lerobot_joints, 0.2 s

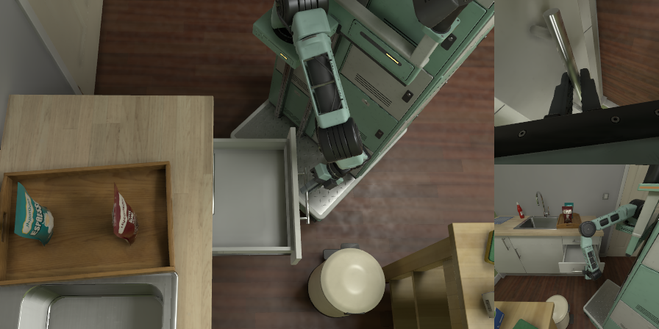R joints -58 100 24 94 70 -75 -63, 419 189 651, 70 -22 -68, -51 51 -69, 12. Torso joints 791. Camera 957 336 2313, -26 -20 -94, -70 72 4
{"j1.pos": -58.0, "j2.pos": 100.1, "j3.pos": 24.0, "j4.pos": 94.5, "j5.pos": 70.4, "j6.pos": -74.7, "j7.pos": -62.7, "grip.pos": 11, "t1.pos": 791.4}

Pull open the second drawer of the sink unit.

{"j1.pos": -57.9, "j2.pos": 100.2, "j3.pos": 23.9, "j4.pos": 94.6, "j5.pos": 69.6, "j6.pos": -74.2, "j7.pos": -62.0, "grip.pos": 33, "t1.pos": 791.1}
